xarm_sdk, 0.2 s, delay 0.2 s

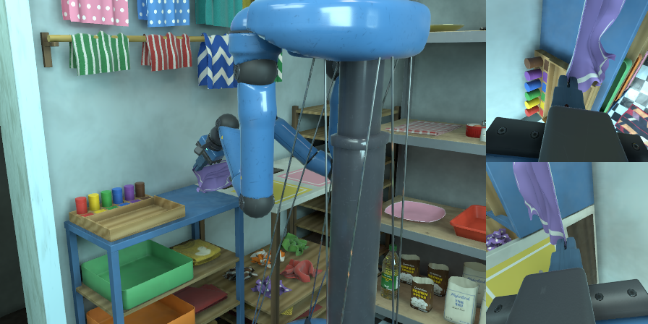R 462 -107 908, 67 0 -74, 74 0 67, 2. L 461 95 909, 67 0 -74, -74 0 -67, 2. Base. Camera -748 1151 1323, 66 -71 -24, -73 -68 -1
right.set_servo_cartesian([462.1, -107.0, 908.4, 138.1, -0.1, 90.0])
right.set_gripper_position(16)
left.set_servo_cartesian([461.4, 94.7, 909.0, -137.9, 0.1, -89.7])
left.set_gripper_position(16)
base.move(0.0, 0.0, 0.0)

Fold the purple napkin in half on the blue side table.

right.set_servo_cartesian([463.4, -107.4, 903.1, 139.7, -0.2, 90.0])
right.set_gripper_position(4)
left.set_servo_cartesian([463.6, 96.1, 902.9, -139.4, 0.3, -89.7])
left.set_gripper_position(26)
base.move(0.0, -0.2, 0.0)
